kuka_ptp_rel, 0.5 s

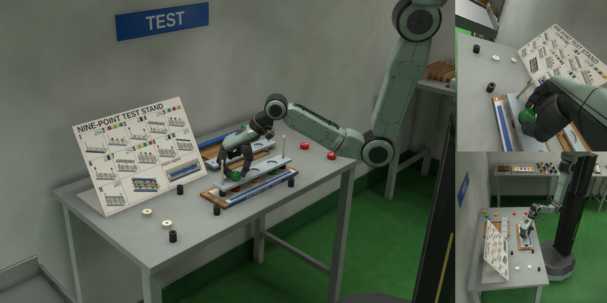R joints -14 2 115 1 -80 -1, 560 139 87, 0 0 -100, 97 25 0, 28, tips 19 32 148, 30 79 150, 8 78 149, -14 52 67. Torso joints 705. Base. Camera 25 1521 863, 34 -84 -43, -93 -38 0

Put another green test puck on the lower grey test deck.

PTP_REL {A1 -0.04, A2 -0.30, A3 -0.87, A4 -0.02, A5 1.17, A6 0.03}
GRIP(12.9)
